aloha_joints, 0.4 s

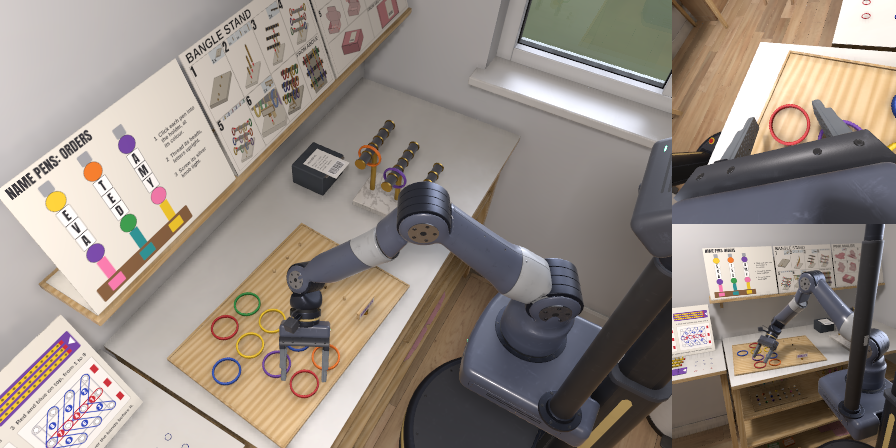R joints -26 59 73 52 64 -125, 453 370 852, -35 61 -71, 86 51 1, 80. Torso joints 488. Base. Camera 90 815 2078, 34 -54 -77, -85 -53 0
[-0.459, 1.023, 1.279, 0.902, 1.116, -2.178, 0.72, 0.488, 0.000, 0.000, 0.000]

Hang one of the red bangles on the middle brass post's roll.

[-0.458, 1.037, 1.278, 0.907, 1.109, -2.189, 0.72, 0.487, 0.000, 0.000, 0.000]
